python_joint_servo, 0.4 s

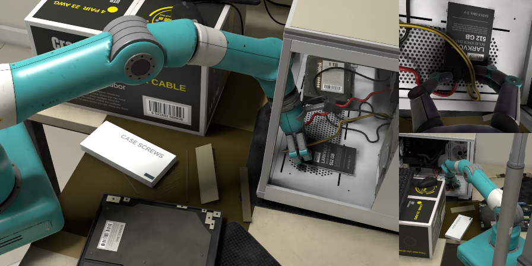R joints 7 72 45 -38 54 118, 661 -145 35, 29 -33 -90, -60 -79 10, 35, tips 0 -27 108, 10 18 109, -10 25 109. Torso joints 451. Camera 108 -675 846, 34 60 -72, 88 -48 2
arm.servo_j([0.129, 1.248, 0.785, -0.665, 0.937, 2.066])
arm.gripper.move(0.035)
arm.move_thumb(0.000, -0.027, 0.108)
arm.move_index(0.010, 0.018, 0.109)
arm.move_middle(-0.010, 0.025, 0.109)
torso.move(0.451)

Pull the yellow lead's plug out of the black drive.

arm.servo_j([0.129, 1.251, 0.780, -0.666, 0.939, 2.065])
arm.gripper.move(0.032)
arm.move_thumb(0.000, -0.028, 0.108)
arm.move_index(0.010, 0.011, 0.109)
arm.move_middle(-0.010, 0.026, 0.109)
